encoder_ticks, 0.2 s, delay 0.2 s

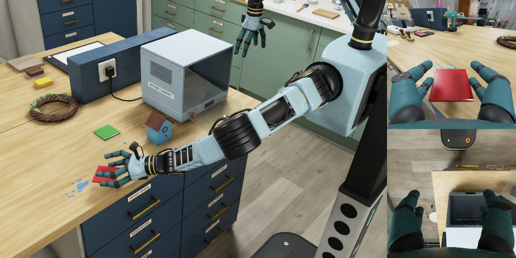R joints 135 17 -129 87 -44 76 138, 485 -84 281, -2 0 -100, -1 100 0, 112, tips 19 -66 131, 19 66 131, -19 66 131, -19 -66 131. L joints 47 86 -93 93 -30 -51 -132, 490 626 74, 77 59 -24, 61 -80 0, 68, tips 19 42 131, 19 -42 131, -19 -44 131, -19 43 131. Torso joints 776. Camera -300 1149 889, 53 -62 -57, -73 -68 5
3580,2246,580,3039,1546,2915,3615,112,19,-66,131,19,66,131,-19,66,131,-19,-66,131,2580,3021,992,3108,1711,1465,547,68,19,42,131,19,-42,131,-19,-44,131,-19,43,131,776

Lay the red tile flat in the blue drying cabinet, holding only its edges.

3584,2246,584,3032,1549,2925,3612,112,19,-66,131,19,66,131,-19,66,131,-19,-66,131,2573,3031,1009,3118,1718,1469,536,69,19,42,131,19,-43,131,-19,-36,131,-19,36,130,819
